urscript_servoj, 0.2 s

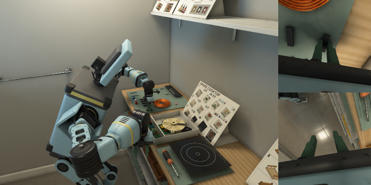R joints 150 73 -113 134 -76 90 -33, 352 -309 151, -1 1 -100, 100 5 -1, 44. L joints 134 76 -121 123 86 -75 63, 397 371 24, 1 0 -100, 28 -96 1, 13. Torso joints 410. Base. Camera 395 -1115 855, -5 91 -42, 100 3 -4
servoj([2.6167, 1.2715, -1.9710, 2.3447, -1.3250, 1.5658, -0.5781]) # right
rq_move(153) # right
servoj([2.3375, 1.3185, -2.1172, 2.1459, 1.4964, -1.3137, 1.1016]) # left
rq_move(225) # left
set_torso([0.410])
set_base([0.000, 0.000, 0.0000])

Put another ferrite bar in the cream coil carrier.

servoj([2.6169, 1.2727, -1.9708, 2.3455, -1.3251, 1.5661, -0.5782]) # right
servoj([2.3602, 1.3279, -2.0941, 2.1547, 1.5222, -1.3514, 1.0969]) # left
rq_move(255) # left
